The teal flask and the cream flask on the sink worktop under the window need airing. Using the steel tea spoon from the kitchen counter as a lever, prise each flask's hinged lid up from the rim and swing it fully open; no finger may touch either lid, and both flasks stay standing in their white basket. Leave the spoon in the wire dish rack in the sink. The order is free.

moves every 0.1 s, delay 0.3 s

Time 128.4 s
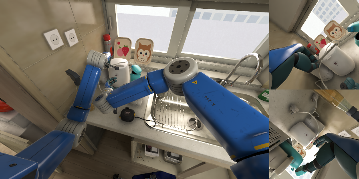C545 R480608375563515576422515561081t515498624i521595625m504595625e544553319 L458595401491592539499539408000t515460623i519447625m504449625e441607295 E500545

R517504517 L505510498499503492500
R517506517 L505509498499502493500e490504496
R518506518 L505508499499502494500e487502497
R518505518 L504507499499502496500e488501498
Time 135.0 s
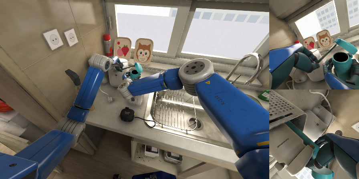C545 R500613400563516576422515561058t515509624i521584625m504582625e557555320 L477601400532590529509527404000t516461624i521448625m503450624e439607295 E500545

L504497498500502502500
L506493498499504504500
L509488499499505508500
L511485499499505511500
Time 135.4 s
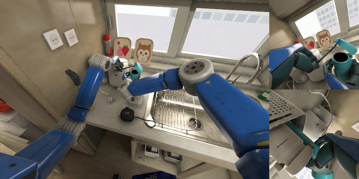C545 R500614400563516576422515561058t515509624i521584625m504582625e557555320 L477601400532590529509527404000t516461624i521448625m503450624e439606296 E500545

L514484499498504513500
L515484498498503514500
L514486498499501514500
L513488498500500513500
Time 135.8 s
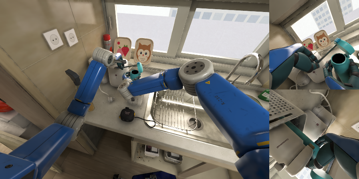C545 R500614400563516576422515561058t515509624i521584625m504582625e557555320 L480596400522594525499526403000t516461624i521448625m503450624e439602300 E500545

L510492498501500509500
L507496498500501505500
L503499498500501502500
hold
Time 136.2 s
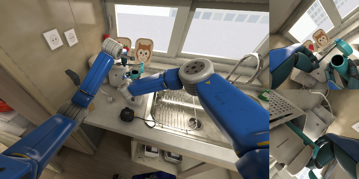C545 R500614400563516576422515561058t515509624i521584625m504582625e557555320 L484591400505597524493524403000t516461624i521448625m503450624e442593306 E500545

L501500499t502480492m502506497
hold
hold
L506498498500499503500
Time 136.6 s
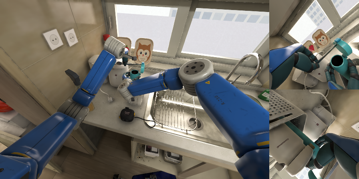C545 R500613400563516576422515561058t515509624i521584625m504582625e556555320 L485590399501597524491524403000t516461624i521448625m503450624e443592307 E500545

L509496498500499507500m500505497
L514493498500500511500
L518492498501500513500
L520494497501500513500
